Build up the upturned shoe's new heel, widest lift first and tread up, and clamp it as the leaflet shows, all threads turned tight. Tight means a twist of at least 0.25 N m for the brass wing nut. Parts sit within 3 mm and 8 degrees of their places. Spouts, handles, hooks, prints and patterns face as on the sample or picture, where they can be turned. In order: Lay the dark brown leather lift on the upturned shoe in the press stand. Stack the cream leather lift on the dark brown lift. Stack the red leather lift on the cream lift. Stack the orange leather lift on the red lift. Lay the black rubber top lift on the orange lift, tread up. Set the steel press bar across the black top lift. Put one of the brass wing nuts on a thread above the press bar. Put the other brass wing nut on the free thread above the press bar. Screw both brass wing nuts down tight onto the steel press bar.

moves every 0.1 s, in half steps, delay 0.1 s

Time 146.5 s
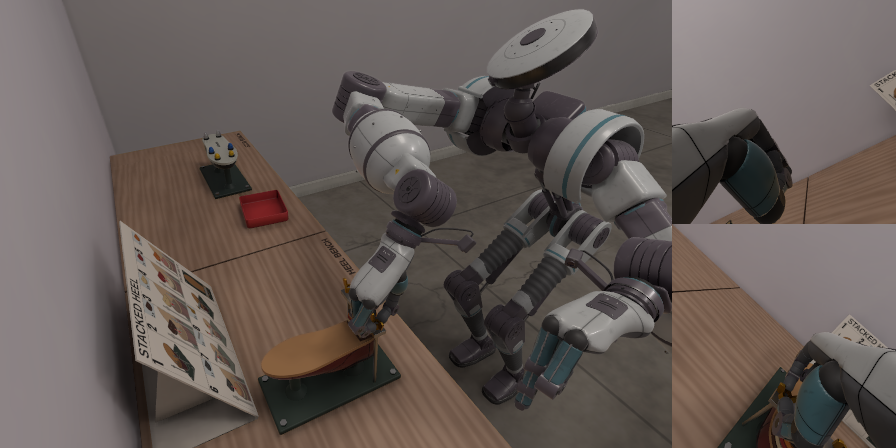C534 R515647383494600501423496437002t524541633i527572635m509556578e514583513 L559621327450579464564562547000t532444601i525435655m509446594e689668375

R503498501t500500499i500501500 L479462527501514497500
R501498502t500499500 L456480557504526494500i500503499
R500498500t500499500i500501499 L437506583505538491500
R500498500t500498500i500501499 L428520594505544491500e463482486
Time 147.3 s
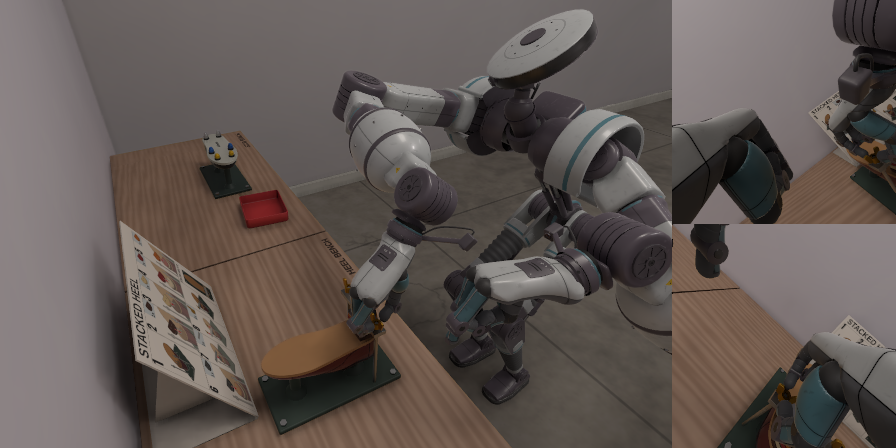C534 R515646383494600501423496437011t524536633i526580635m509555581e514583513 L540621354449585487583553518000t530445600i526441653m509446593e679659369

R492458526495494504500i500500501m500500507 L427536592502544490500i500499500
R485454553488484512500m500501505 L435530584500538491500i500501500
R476460577477474517500e446480623 L447524572501526493500
R475468586470466520500 L461516555501514497500
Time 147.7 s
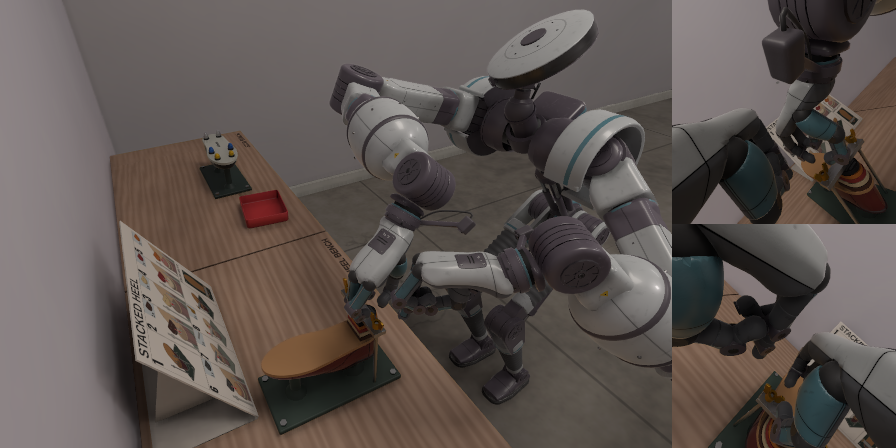C534 R514640386491600499425493435012t524535633i526581635m509554590e511579520 L527628370453588502588547495000t530446600i526440654m509446593e662662369

R475476586466462522500 L477510532
R478482582463460521500e443544664 L491504513i500501500
R481486570469468514500e459546637
R485490553481480506500m500500501e477534594 Li500501500
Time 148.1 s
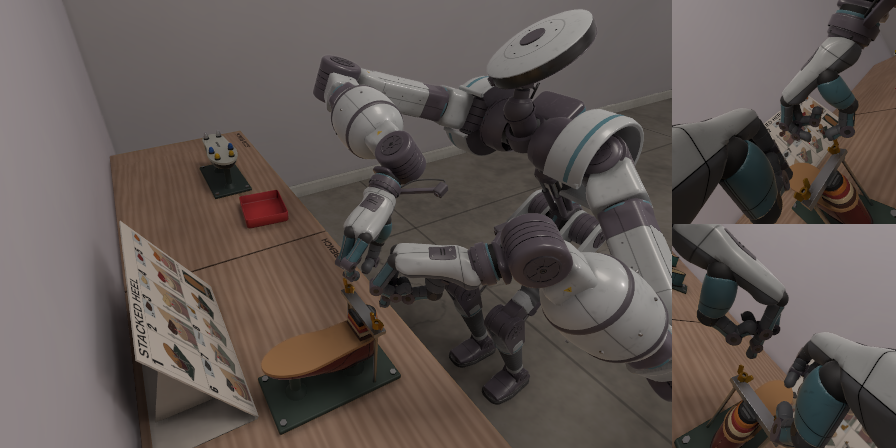C534 R508632403478593470449463422012t524535633i526581635m509555592e499582551 L520631381455589506588546487000t530445600i526440654m509446593e655664370

R491494528492490501500e490516551
Re496504521
R500502500
hold
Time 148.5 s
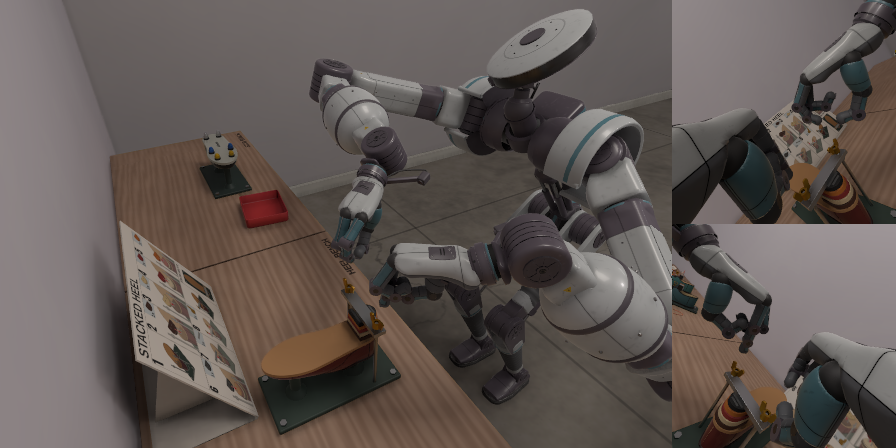C534 R506630410478589460458454422012t524535633i526581635m509555593e496586565 L520631381455589507588546487000t530445600i526440654m509446593e656664370

hold
Rt507503502i499505503m500500502
Rt533519503i499526510m499502521
Rt554541493i503566504m497542557
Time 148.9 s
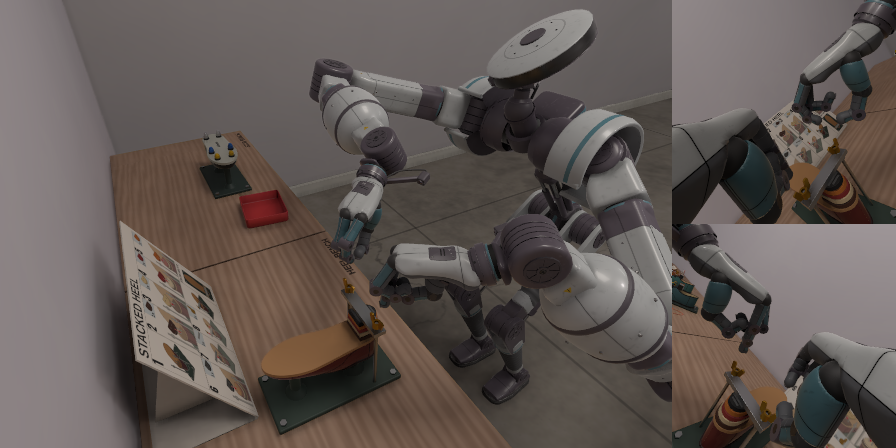C534 R505630410478589460457455422012t526536633i526582636m509555594e496586565 L520631381455589507588546487000t530445600i526440654m509446593e655664370

Rt552560475i511582484m497607548
Rt524567461i510563475m499627507
Rt495556461i509530480m501591474
Rt485532478m501525485
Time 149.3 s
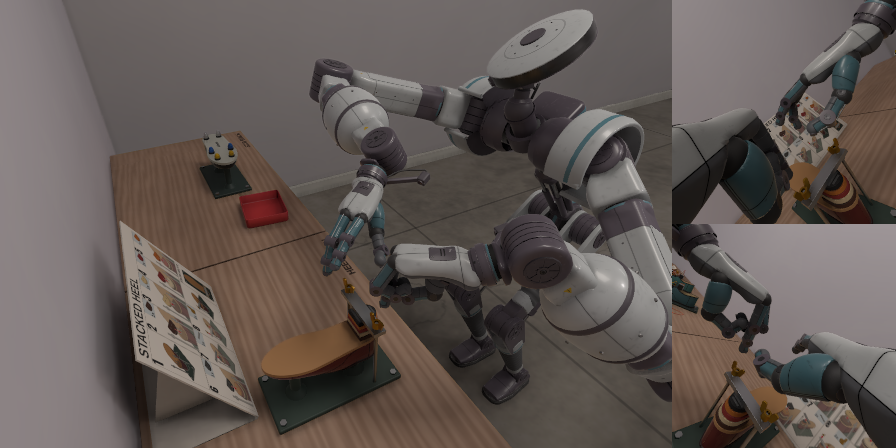C534 R505631410478589460457455422044t589595614i533667629m505653652e496586564 L520631380455589507588546487000t530445600i526440654m509446593e656664370

Rt488512493i500496505m500500499
Rt496491507i492467526m499471517
Rt493472515i488429536m499411514
Rt481455515i490408525m502382472
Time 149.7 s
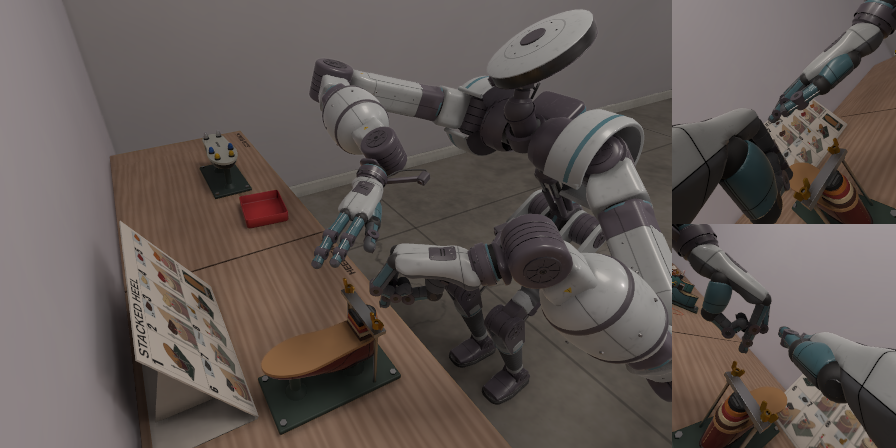C534 R505630410478589460457455422029t575626593i536672626m506679636e496586565 L520631380455589506588546487000t530445600i526440654m509446593e656664370

Rt465446503i497420506m503412447
Rt467456494m503464449
Rt476473492i502481496
Rt490489497m501498492
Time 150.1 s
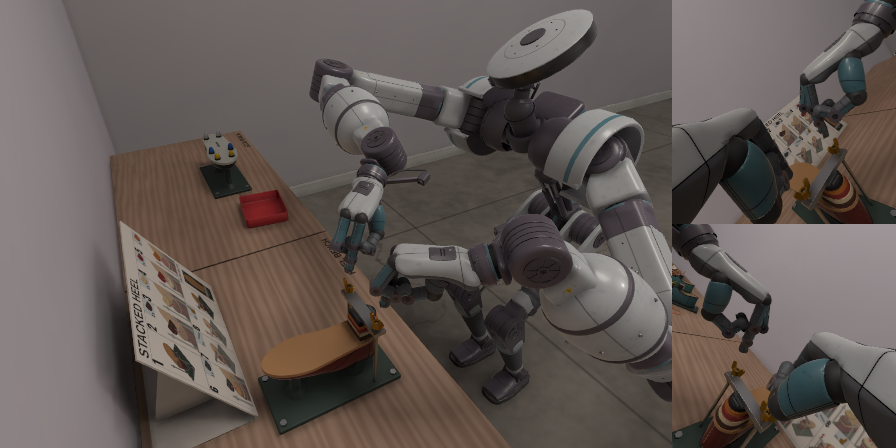C534 R505631410478589460458455422000t548575607i524572656m508558607e496586565 L520631380455589507588546487000t530445600i526440654m509446593e656664370

Rt496497497i501494499m500500496
R483512488t498498499i501495499m500500498 L482512495
R458528471t498498498i500498499e496520482 L455532488
R452544467e496528476 L448548486
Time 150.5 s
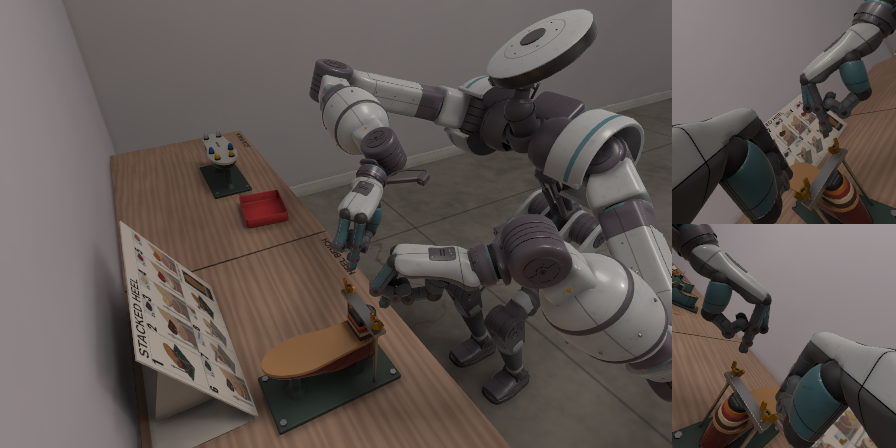C534 R505631410478589460458455422000t531555601i526561654m508555593e496587564 L519631380455589506588546487000t530445600i526440654m509446593e655664370

R469546479i500499500e495528485 L465550491
R489538500i500498500e494526501 L488538503500500500500e501512506
R499520518i500499500e494518516 L499520518e505514506
R509508533i500501500e495510528 L510508533
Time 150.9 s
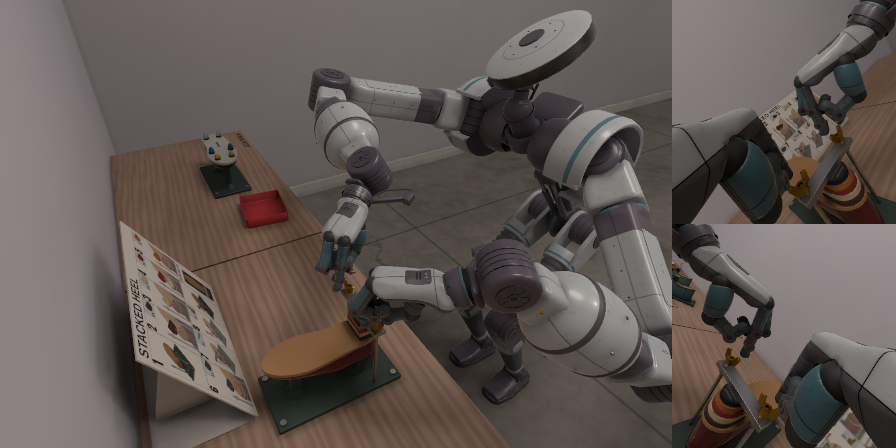C534 R498640405479589461457455421000t530554600i526559654m508555593e495592561 L511641378455589507588545487000t530445600i526440654m509446593e651669372

R521506547e496506539 L524508548
R541504536e498500525 L542504534
R561498508e500496496 L559500509
R553498472e503498459 L551498472
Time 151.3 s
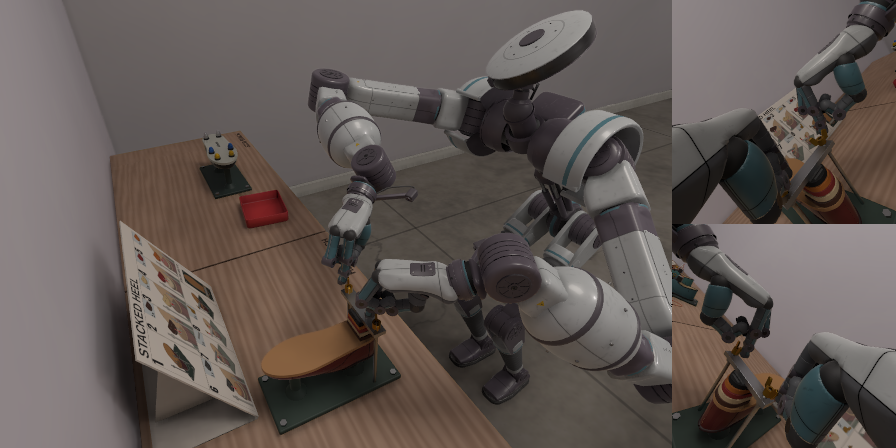C534 R501641413478589460457455422000t530554600i526560654m508555593e494593567 L515642386455589507588545487000t530445600i525438654m509446593e656670373

R529502443e506498440 L526500442
R488504440e507498447 L488502440
R452504458i499503501e504498474 L453504455i501504499
R438502495e498504510 L438502495
